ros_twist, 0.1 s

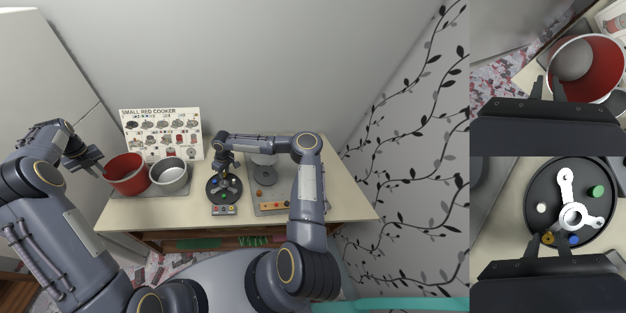R 526 -86 853, 0 0 -100, -60 80 0, 32. L 578 438 966, -1 0 -100, 55 -83 0, 18. Base. Head -14 47. Camera 51 -19 1503, 66 -17 -74, -25 -97 0

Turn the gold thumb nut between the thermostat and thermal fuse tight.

right_twist: {linear: {x: 0.000, y: 0.000, z: 0.000}, angular: {x: 0.00, y: 0.00, z: 0.00}}
right_gripper: {position: 0.019}
left_twist: {linear: {x: 0.000, y: 0.000, z: 0.000}, angular: {x: 0.00, y: 0.00, z: 0.00}}
left_gripper: {position: 0.018}
cmd_vel: {linear: {x: 0.000, y: 0.000}, angular: {z: 0.00}}
head: {pan: 0.00, tilt: 0.00}
